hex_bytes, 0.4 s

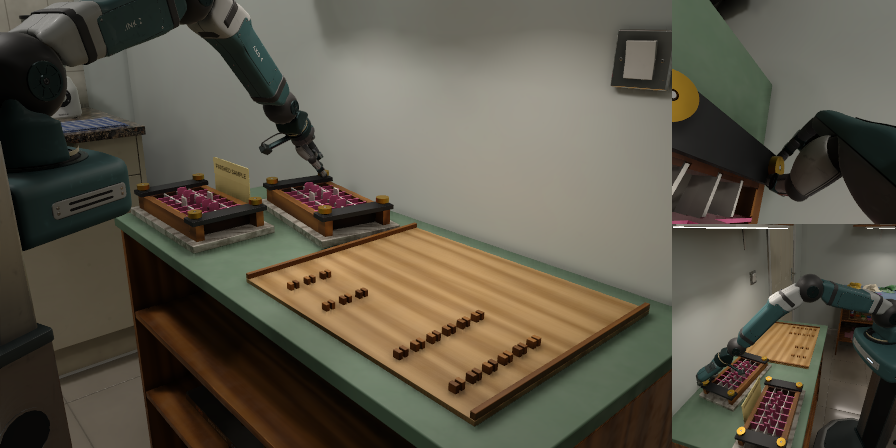R -38 357 1427, 52 85 9, -9 -6 99, 10, tips 14 28 124, 15 64 126, 7 44 67. Base. Camera 1254, 0 33 94, 100 1 0

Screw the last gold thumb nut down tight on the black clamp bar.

800800800800800800FFF8148597D281A7AA7D480180E7E38028007FD
